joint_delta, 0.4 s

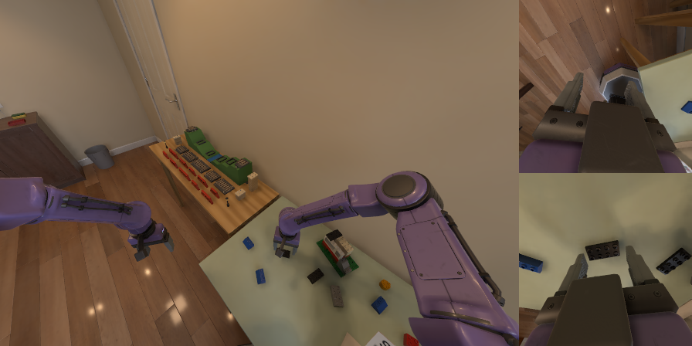R joints 102 24 38 96 -68 -50 98, 472 -155 42, 0 -1 -100, -37 -93 1, 68. L joints 134 22 2 106 -25 -35 29, 475 325 141, 0 0 -100, 9 -100 0, 73. Torso joints 825. Base. Camera 135 -9 770, 75 -8 -65, -11 -99 0

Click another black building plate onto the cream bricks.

R495491501495497506506500 L499501500499500500500500 B500500500
